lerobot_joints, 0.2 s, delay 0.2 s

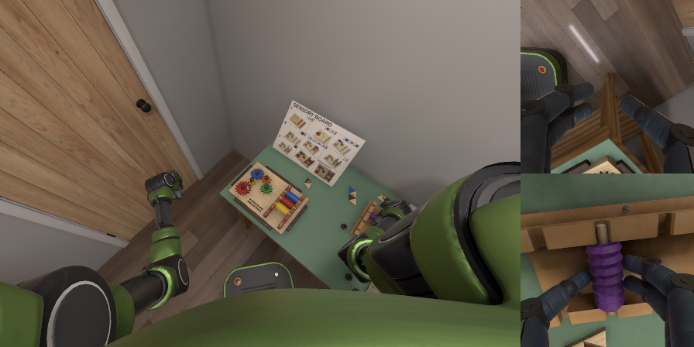R joints 64 8 63 14 -37 157, 290 -629 38, -5 5 -100, -64 77 7, 32, tips 0 -25 145, 12 24 147, -12 24 147. L joints 12 6 79 12 -46 161, 558 302 117, 0 0 -100, 100 -3 0, 27, tips 0 22 145, 12 -22 146, -12 -22 146. Torso joints 837. Base. Camera 98 -12 1025, 48 -8 -87, -16 -99 0
{"right_j1.pos": 64.5, "right_j2.pos": 8.5, "right_j3.pos": 62.6, "right_j4.pos": 13.8, "right_j5.pos": -36.7, "right_j6.pos": 157.2, "right_grip.pos": 25, "right_thumb_x.pos": 0.0, "right_thumb_y.pos": -25.3, "right_thumb_z.pos": 145.3, "right_index_x.pos": 11.5, "right_index_y.pos": 23.5, "right_index_z.pos": 147.2, "right_middle_x.pos": -11.5, "right_middle_y.pos": 23.7, "right_middle_z.pos": 146.8, "left_j1.pos": 11.6, "left_j2.pos": 6.0, "left_j3.pos": 78.8, "left_j4.pos": 12.0, "left_j5.pos": -45.9, "left_j6.pos": 161.3, "left_grip.pos": 21, "left_thumb_x.pos": 0.0, "left_thumb_y.pos": 22.4, "left_thumb_z.pos": 145.2, "left_index_x.pos": 11.5, "left_index_y.pos": -21.7, "left_index_z.pos": 146.3, "left_middle_x.pos": -11.5, "left_middle_y.pos": -21.5, "left_middle_z.pos": 146.5, "t1.pos": 836.8, "forward.pos": 0.0, "left.pos": 0.0, "turn_left.pos": 0.0}

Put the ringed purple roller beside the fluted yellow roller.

{"right_j1.pos": 64.5, "right_j2.pos": 8.4, "right_j3.pos": 62.9, "right_j4.pos": 13.8, "right_j5.pos": -36.8, "right_j6.pos": 157.3, "right_grip.pos": 10, "right_thumb_x.pos": 0.0, "right_thumb_y.pos": -6.7, "right_thumb_z.pos": 138.8, "right_index_x.pos": 11.5, "right_index_y.pos": 7.5, "right_index_z.pos": 141.7, "right_middle_x.pos": -11.5, "right_middle_y.pos": 8.7, "right_middle_z.pos": 142.2, "left_j1.pos": 11.6, "left_j2.pos": 6.0, "left_j3.pos": 78.8, "left_j4.pos": 12.0, "left_j5.pos": -45.9, "left_j6.pos": 161.3, "left_grip.pos": 21, "left_thumb_x.pos": 0.0, "left_thumb_y.pos": 22.4, "left_thumb_z.pos": 145.2, "left_index_x.pos": 11.5, "left_index_y.pos": -21.2, "left_index_z.pos": 146.2, "left_middle_x.pos": -11.5, "left_middle_y.pos": -21.0, "left_middle_z.pos": 146.6, "t1.pos": 836.8, "forward.pos": 0.0, "left.pos": 0.0, "turn_left.pos": 0.0}
